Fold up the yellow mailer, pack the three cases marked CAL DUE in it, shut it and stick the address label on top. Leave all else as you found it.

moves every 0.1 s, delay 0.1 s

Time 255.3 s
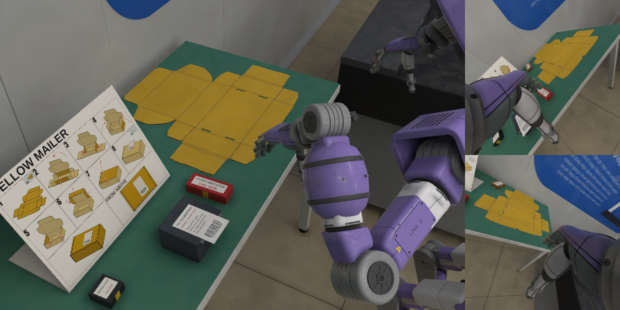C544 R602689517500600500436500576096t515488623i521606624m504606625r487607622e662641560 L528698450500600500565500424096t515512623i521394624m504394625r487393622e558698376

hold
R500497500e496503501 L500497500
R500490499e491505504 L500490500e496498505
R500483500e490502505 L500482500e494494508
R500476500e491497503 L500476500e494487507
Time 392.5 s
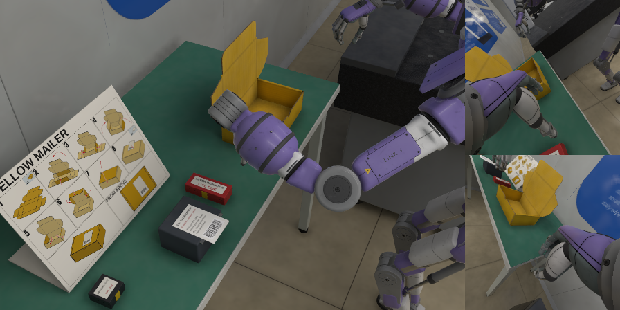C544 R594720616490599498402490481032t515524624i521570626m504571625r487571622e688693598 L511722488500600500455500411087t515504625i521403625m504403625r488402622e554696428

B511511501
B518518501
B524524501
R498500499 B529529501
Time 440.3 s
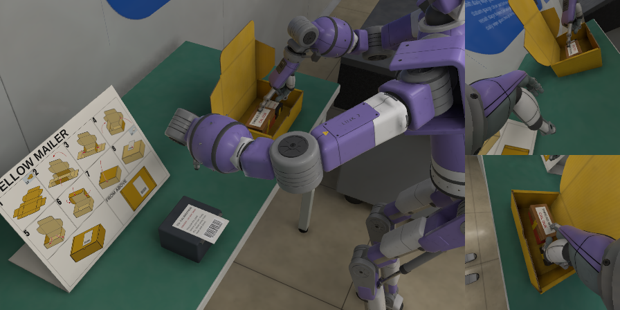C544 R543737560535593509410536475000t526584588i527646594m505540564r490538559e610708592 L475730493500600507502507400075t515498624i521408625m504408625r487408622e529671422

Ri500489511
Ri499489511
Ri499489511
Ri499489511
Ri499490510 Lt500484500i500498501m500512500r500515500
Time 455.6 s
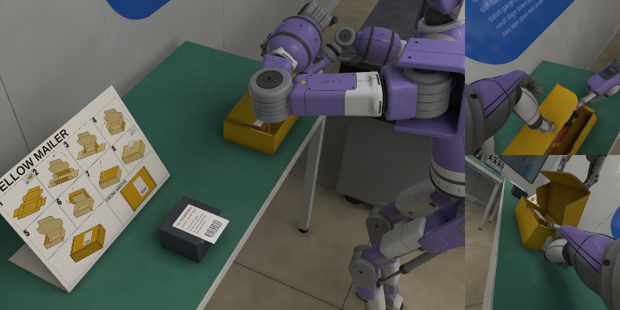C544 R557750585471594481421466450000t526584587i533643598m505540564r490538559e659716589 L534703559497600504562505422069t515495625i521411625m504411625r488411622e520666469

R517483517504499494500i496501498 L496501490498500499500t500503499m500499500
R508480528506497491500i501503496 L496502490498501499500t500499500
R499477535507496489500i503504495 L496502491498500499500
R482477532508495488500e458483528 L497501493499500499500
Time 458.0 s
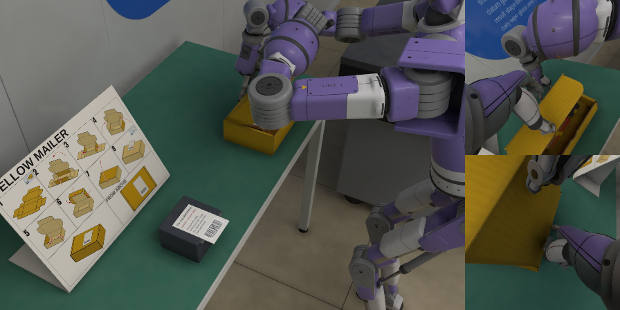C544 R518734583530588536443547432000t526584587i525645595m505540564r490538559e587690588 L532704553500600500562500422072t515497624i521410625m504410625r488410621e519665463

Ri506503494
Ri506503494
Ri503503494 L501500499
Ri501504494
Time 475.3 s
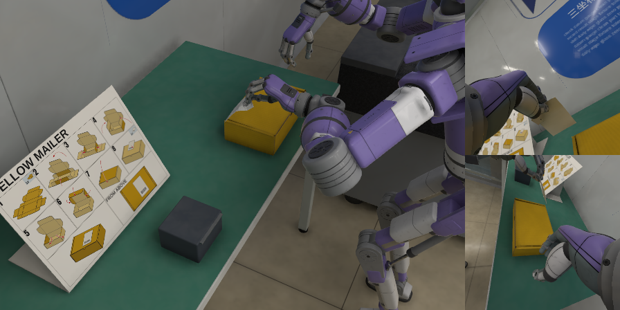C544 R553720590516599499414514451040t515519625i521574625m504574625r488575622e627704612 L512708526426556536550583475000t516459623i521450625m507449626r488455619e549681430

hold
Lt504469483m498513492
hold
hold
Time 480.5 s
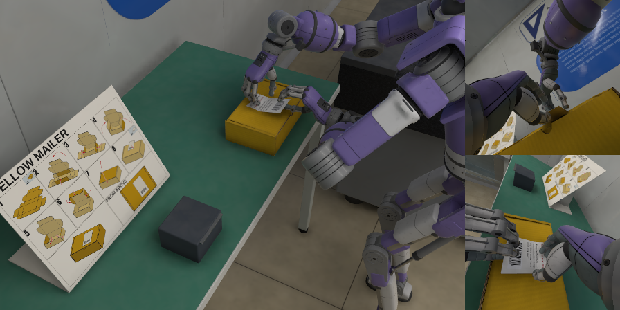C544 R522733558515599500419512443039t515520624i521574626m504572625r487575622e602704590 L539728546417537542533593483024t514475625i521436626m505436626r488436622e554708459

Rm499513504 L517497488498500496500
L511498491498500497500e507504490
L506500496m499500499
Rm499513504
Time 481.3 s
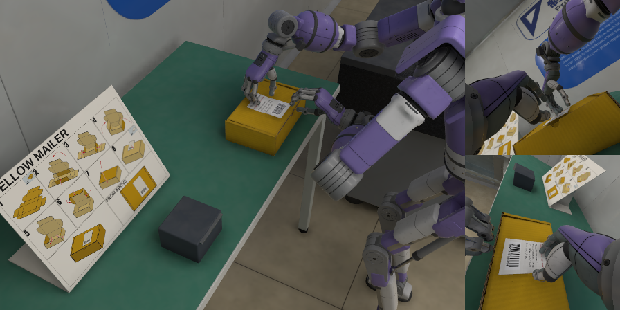C544 R523733558514599500419512443039t515520624i521574625m504573625r487575622e602704590 L546727541420543541539590480020t515471624i521436626m504436625r488436622e558711453

Rm499514504
Rm499515504
Ri500500501
hold
Rm500515504
Rm500516504
R503508499500503498500 L498500496499500499500
R508506496500507498500 L498497488499500497500
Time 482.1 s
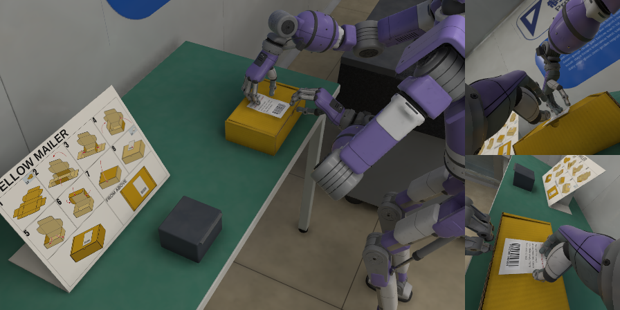C544 R522733558514599500419512443039t515520624i521574626m504573625r487575622e602704590 L546727541420543541539590480020t515471624i521436626m504436625r488436622e558711453

R514505491500512497500 L495494477498501495500
R520505486500516497500e515511504 L489492465497502494500
R527505482500518497500m501508502e518511506 L481491457496503494500
R532506480499518497500m501503502e520515500 L476491456496503494500
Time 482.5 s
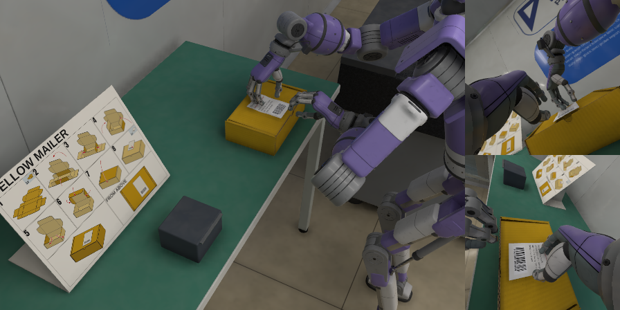C544 R527732555514599498410512459044t515520624i521574626m503584627r487575622e606707591 L544725531423550540544587477020t515471624i521436626m504436625r488436622e557704441

R530506479499518497500m502497501e516517493 L473491456497503494500
R522507479500515497500m502493501e508512492 L474491459498504495500
R509507482500512496500m502489500e498502495 L478493464498503496500
R493506489499509496500m501489499e489494495 L485495475498502497500
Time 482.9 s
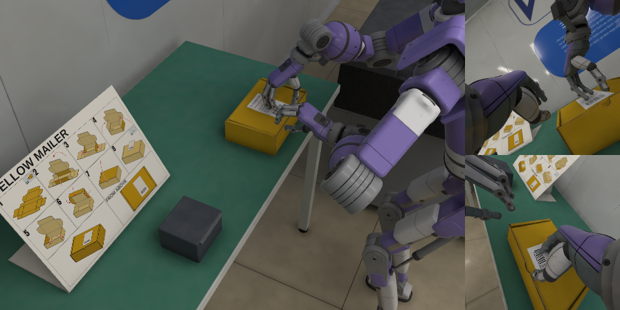C544 R538732546512599494402511484046t515519624i521574626m504587628r487575622e613713590 L533722512430558542550581470020t515471624i521436626m504436625r488436622e559683418

R480505498499506497500m501490499e485491494 L490497486499501498500
R471504508m501495499 L495499494
R468502515500501499500
R467501518500502499500
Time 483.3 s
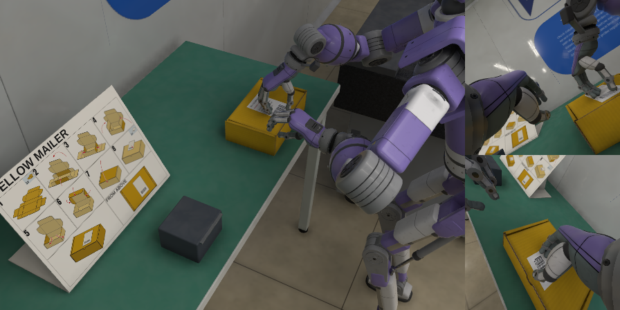C544 R531733545514599492401513493037t515519624i521574626m505570625r487575622e607710588 L529720505433561542552579468020t514471624i521436626m504436625r488436622e562673411

R474502520i500501500m499505501
R489502521500501500500m499506501
R502503522i500502500m499506501
R512503521m499506501
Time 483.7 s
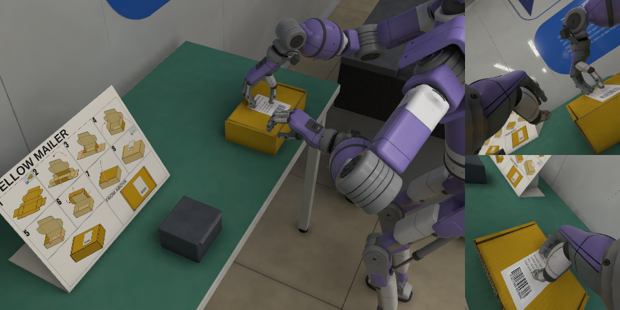C544 R520733553514599492401514494037t515519624i521573626m505571625r487575621e602705588 L529720505433561542552579468020t514471624i521436626m504436625r488436622e562674411

R520503512m499505501
R527503497m499504501
R533503487
R536503482
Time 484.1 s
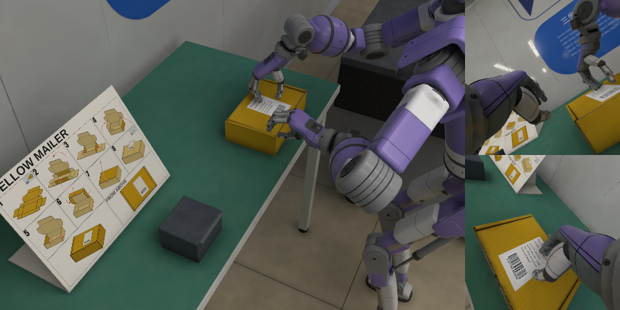C544 R528733557513599492401513495041t515519624i521575626m504577625r487575622e609708593 L529720505433561542552579467020t514471624i521436626m504436625r488436622e562674411

R532503484m500500501
R525502487m500499501
R516502492m500498501
R508502496
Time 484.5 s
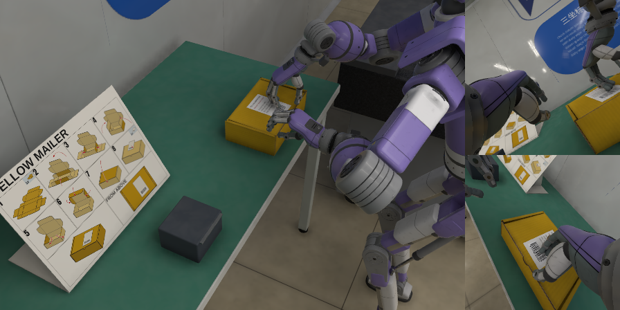C544 R541733550513599492401513495041t515519624i521575626m503577626r487575622e616713593 L529720505433561542552579467020t514471624i521436626m504436625r488436622e562674411

R503502499m501498500
hold
hold
Rm500499500
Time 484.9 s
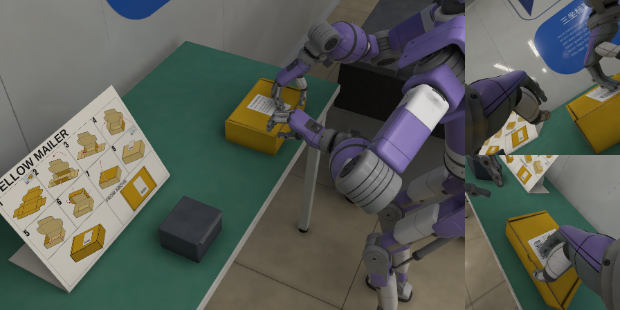C544 R543733549514599492401513495040t515519624i521575626m504575625r487575622e617714593 L529720505433561542552579467020t514471624i521436626m504436625r488436622e562674411

hold
L501500500
hold
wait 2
R502493502t500494500i500505500m500506500r500506500
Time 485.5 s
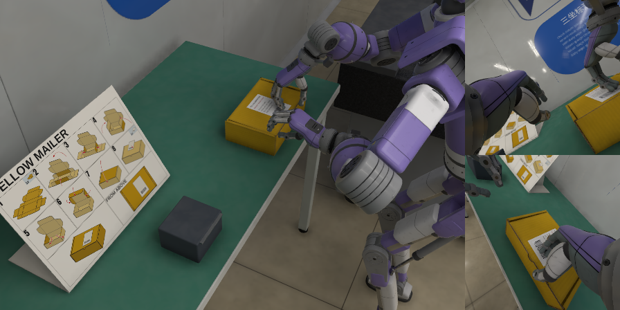C544 R543733549514599492401514495040t515519624i521575626m504574625r487575622e617714593 L529720505433561542552579467020t514471624i521436626m504436625r488436622e562674411

R505484505t500492500i500507500m500509500r500508500
R510478513501501501500
R516478522502502503500m500503500e510493520
R523481531503503505500t500499500
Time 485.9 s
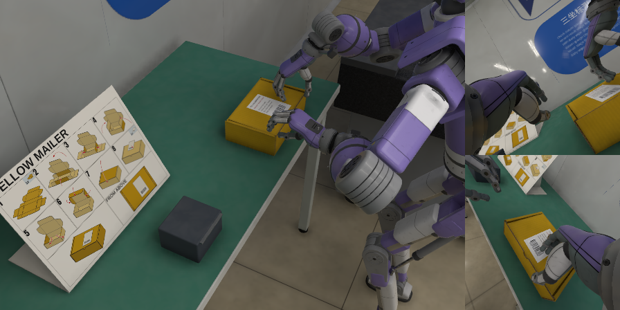C544 R546726553513599493401512496054t515512624i521581626m504583625r487582622e617712595 L529720505433561542552579468020t514471624i521436626m504436625r488436622e562674411

R527483538503504506500
R527486537503504505500
R525487535504503505500
R519491526503502504500
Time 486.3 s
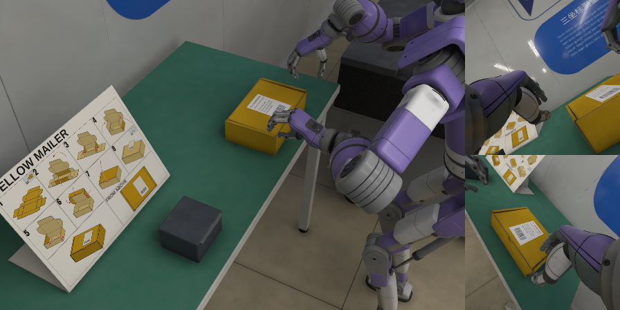C544 R557719569503600497400503502055t515512624i521581626m504582625r487582622e629710607 L529720505433561542552579467020t514471624i521436626m504436625r488436622e562674411

R512494517502501502500
R506497509
hold
hold
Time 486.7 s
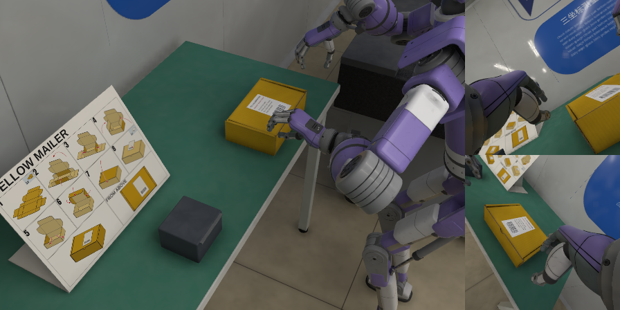C544 R562717576500600500400500503055t515512624i521581626m504582625r487582622e638708612 L529720505433561542552579467020t514471624i521436626m504436625r488436622e562674411

hold
hold
hold
hold
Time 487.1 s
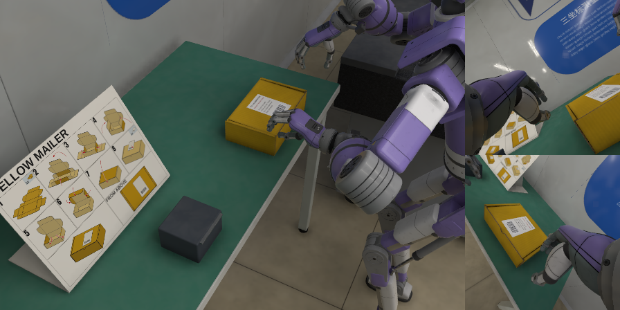C544 R562717576500600500400500503055t515512624i521581626m504582625r487582622e638708612 L529720505433561542552579467020t514471624i521436626m504436625r488436622e562674411

hold
hold
hold
hold
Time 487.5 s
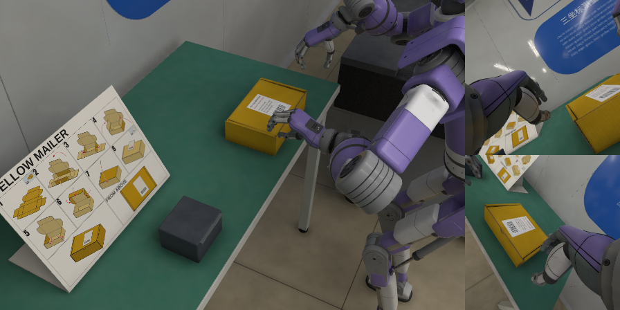C544 R561717576500600500400500503055t515512624i521581626m504582625r487582622e638708612 L529720505433561542552579467020t514471624i521436626m504436625r488436622e562674411

done
